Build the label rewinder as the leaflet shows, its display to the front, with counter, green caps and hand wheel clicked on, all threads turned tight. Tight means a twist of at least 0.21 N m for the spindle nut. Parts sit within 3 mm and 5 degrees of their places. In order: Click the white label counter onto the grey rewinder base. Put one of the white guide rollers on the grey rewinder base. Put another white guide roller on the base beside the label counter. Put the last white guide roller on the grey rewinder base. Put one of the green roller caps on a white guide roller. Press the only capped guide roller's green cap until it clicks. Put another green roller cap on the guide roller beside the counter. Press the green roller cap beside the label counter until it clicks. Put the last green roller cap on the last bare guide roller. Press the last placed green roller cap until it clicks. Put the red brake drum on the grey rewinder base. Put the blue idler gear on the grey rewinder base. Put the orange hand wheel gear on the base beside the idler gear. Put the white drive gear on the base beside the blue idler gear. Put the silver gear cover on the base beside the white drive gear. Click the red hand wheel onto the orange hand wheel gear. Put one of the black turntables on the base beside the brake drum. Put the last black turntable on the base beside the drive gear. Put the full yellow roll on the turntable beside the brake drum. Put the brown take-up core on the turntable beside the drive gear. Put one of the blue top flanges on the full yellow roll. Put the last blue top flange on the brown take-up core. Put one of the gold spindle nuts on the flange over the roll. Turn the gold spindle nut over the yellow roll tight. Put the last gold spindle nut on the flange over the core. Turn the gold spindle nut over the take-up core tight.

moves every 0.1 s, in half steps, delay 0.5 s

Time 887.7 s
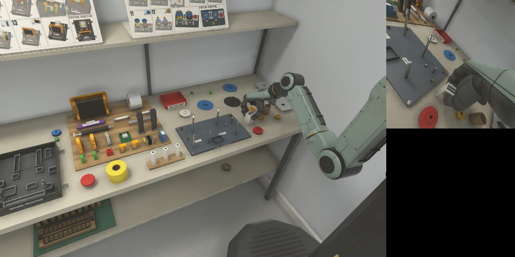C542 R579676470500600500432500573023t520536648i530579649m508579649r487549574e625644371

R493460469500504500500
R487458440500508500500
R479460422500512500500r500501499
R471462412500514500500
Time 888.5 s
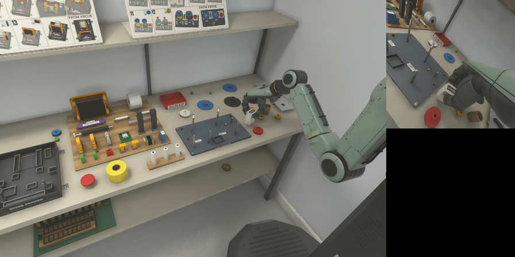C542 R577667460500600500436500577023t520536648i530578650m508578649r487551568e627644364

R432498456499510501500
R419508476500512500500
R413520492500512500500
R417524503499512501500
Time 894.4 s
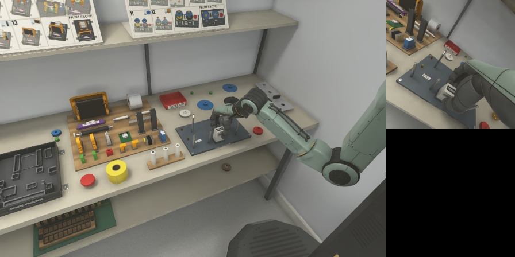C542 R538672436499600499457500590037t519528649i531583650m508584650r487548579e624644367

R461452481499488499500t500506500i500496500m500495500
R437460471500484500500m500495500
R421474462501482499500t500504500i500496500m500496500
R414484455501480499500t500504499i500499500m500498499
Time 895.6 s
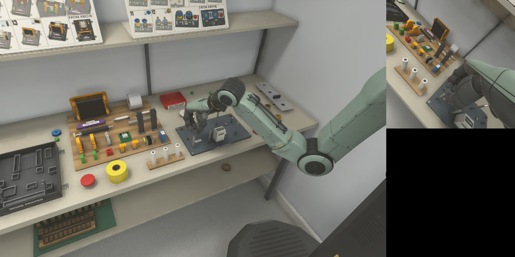C542 R506658419501600499434501575015t520541647i530576649m508574649r487549579e601640374

R494516497
R500510500
hold
hold
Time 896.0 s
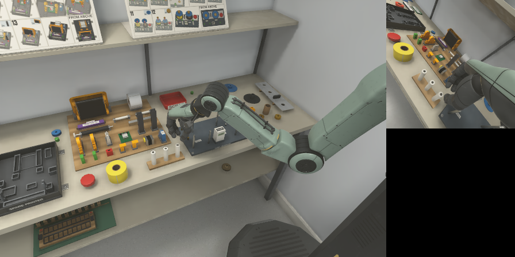C542 R495659412501600500427500569019t520538648i530576650m508575650r487548579e595639374

hold
hold
hold
R503510500
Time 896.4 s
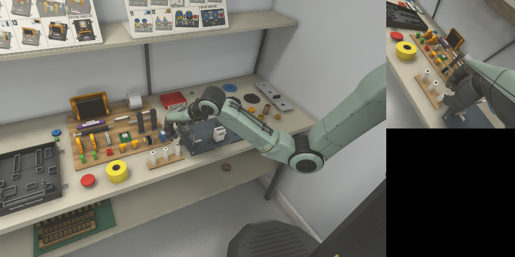C542 R494663411500600500427501568022t520535648i530577650m508576650r487548580e595639374

R504522498501498501500
R504530498
R501532499
R500530500
R500526500
R500518500
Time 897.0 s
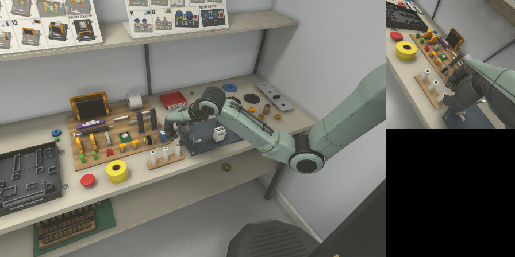C542 R494663411500600500427500568022t520535648i530577650m508576650r487548580e596639374

R500512500
R500506500
hold
hold
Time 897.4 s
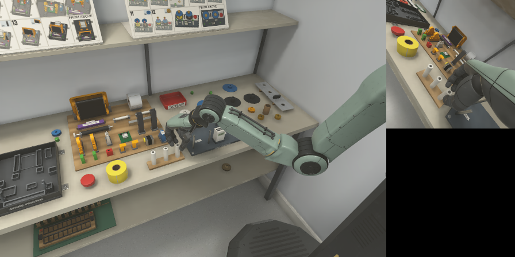C542 R494671411500600500426500567022t520535648i530577650m508576650r487548580e599640373

Rt500501500i500498500m500498500
Rt500505500i500494500m500495500
hold
Ri500494500m500495500
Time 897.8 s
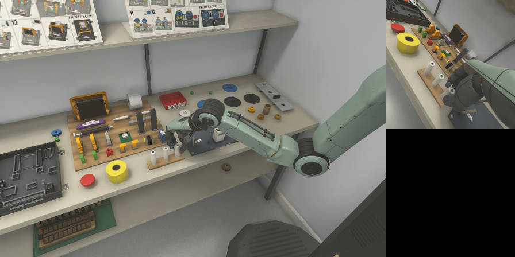C542 R494673411500600500426500567022t520535648i530577650m508576650r487548580e599640373

Rt500503500i500494500m500495500
Rt500503501i500494500m500495500
Rt500499500i500493499m500500499
Rt500504499i500498499m500498499
Rt501511496i499497498m500496498r500500497
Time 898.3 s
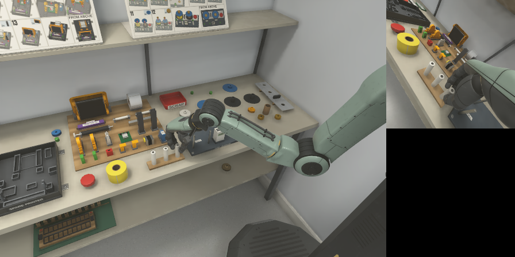C542 R494673411500600500426500567013t520540648i530571650m508572650r487548580e600640373

Rt501513496i499497498m500495498r500500496
Rt501511497i499495498
Ri499493498m500494498r500500497
Rt501510497r500500497
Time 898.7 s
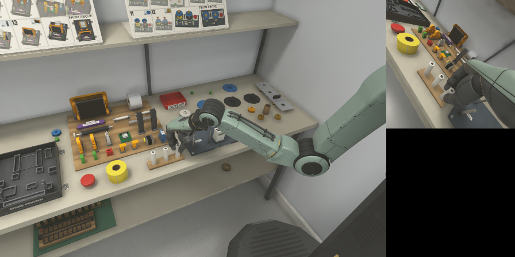C542 R494673411500600500426500567009t520539649i531566651m508569650r487548580e599640373

Rt501511497r500500497
Ri498494498r500501497
R500496500t501512497m499494497r500501497
R501474501t501513496r500501497
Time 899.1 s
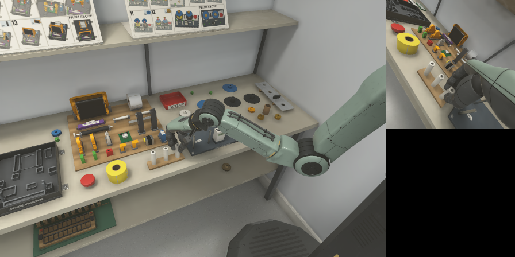C542 R494673411500600500426500567007t520541648i531567650m508568650r487549576e600640373

R507448504r500501497
R525428517m500494497
R544422531t501514496i498493497m500493497r500501498
R555430544t502515495i498492497r500501499
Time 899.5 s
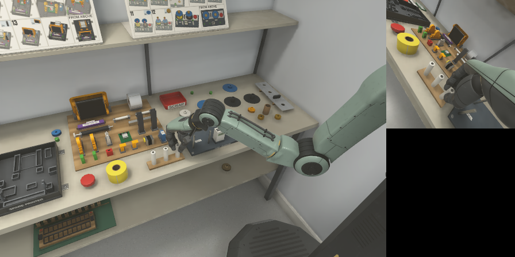C542 R494673411500600500426500567007t520541648i531566650m508568650r487549572e600640373

R558444546
R549466538
R535486526
R519502514
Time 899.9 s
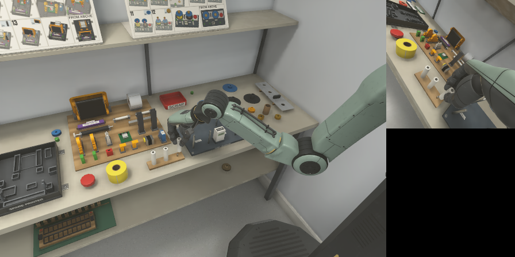C542 R497663413499600501426499567007t520541648i531566650m508568650r487550569e598640373

R506510505
hold
hold
R500500500
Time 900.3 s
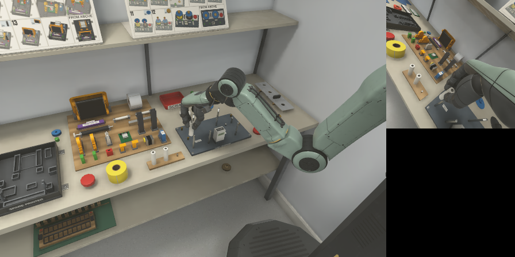C542 R509651422499600500426499567007t520542648i531567650m508568650r487551568e601640376

hold
hold
R500504497
R500510497
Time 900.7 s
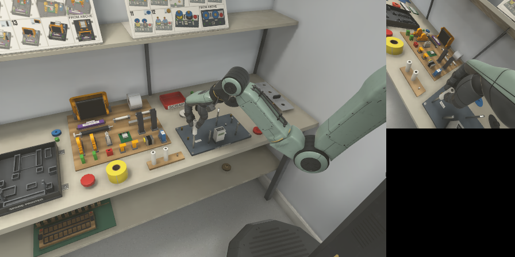C542 R511652423500600500426500567007t520542648i531567650m508568650r487551568e602640376

R501512499501500501500
R500512500
R500512500
R500512500
hold
R500502500
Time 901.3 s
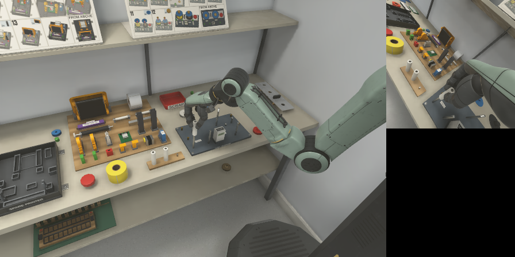C542 R510653423500600500426500567007t520542648i531567650m508568650r487551568e604641376

hold
hold
R500520500
R500542500
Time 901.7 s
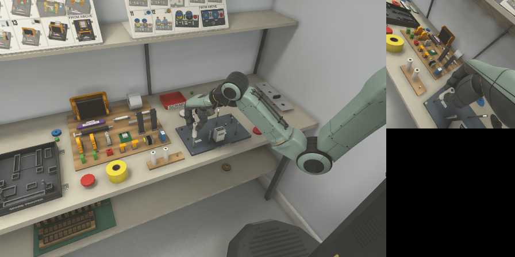C542 R510656423499600501426499567007t520542648i531567650m508568650r487551568e605641375

R501554499
R501556499
R500548500
R501536499
R501522499
